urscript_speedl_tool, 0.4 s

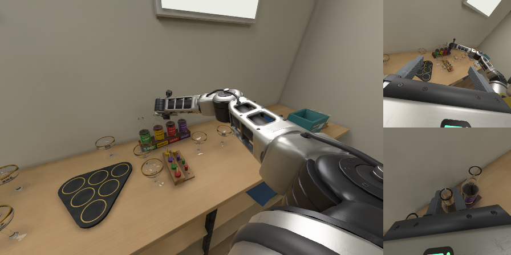R -131 334 683, -3 57 82, 100 0 3, 27. L -379 -42 -21, 24 33 91, 97 -19 -18, 110. Base. Head -42 32. Camera 526, 0 53 85, 100 0 0

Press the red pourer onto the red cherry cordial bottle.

speedl(in_tool([0.000, 0.000, -0.008, 0.00, -0.01, 0.00]), a=5) # right
rq_move(120) # right
speedl(in_tool([0.000, 0.000, 0.000, 0.00, 0.00, 0.00]), a=5) # left
rq_move(0) # left
set_base([0.000, 0.000, 0.000])
set_head([0.00, 0.00])
